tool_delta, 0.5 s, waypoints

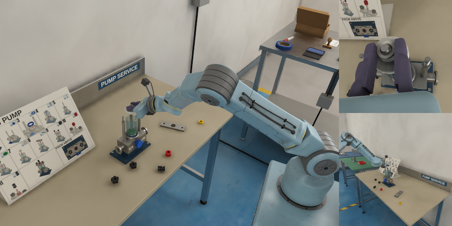R -113 722 1027, -84 36 41, 43 -1 90, 22. Base. Camera 1752, 3 59 80, 100 -5 0

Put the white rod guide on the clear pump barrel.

R462502512500501501491 B500500500
